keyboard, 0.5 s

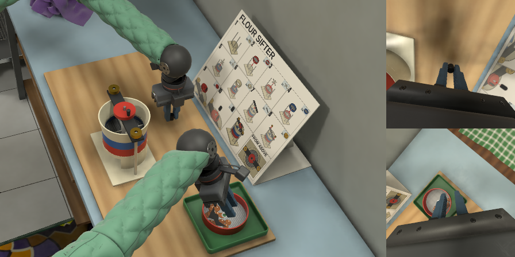R 181 1211 872, 46 88 -9, -19 0 -98, 20. L 36 1317 1266, 0 100 0, 91 0 41, 15. Base. Camera 1369, 6 73 68, 100 -7 0

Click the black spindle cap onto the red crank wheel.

L> a23 r113 s23 x14
